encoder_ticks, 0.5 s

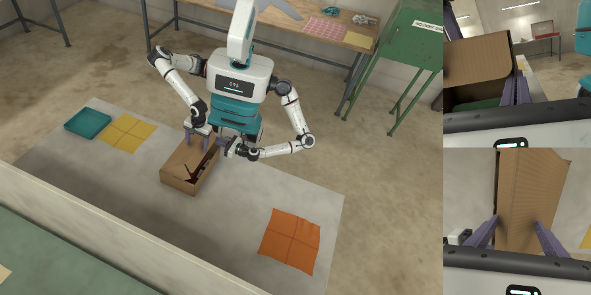R joints 127 20 -126 103 -58 67 73, 426 -97 202, 0 -3 -100, -14 -99 3, 87. L joints 28 42 -63 110 -46 40 -94, 298 -68 147, -16 -99 -5, -99 16 -3, 2. Torso joints 401. Base. Camera 1344 238 1327, -64 -14 -75, -30 95 7
3496,2275,619,3221,1385,2813,2881,87,2366,2522,1331,3299,1519,2507,975,2,401,0,0,2048

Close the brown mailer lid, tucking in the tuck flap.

3496,2304,611,3240,1375,2803,2872,85,2367,2523,1329,3299,1516,2505,975,0,401,0,0,2048
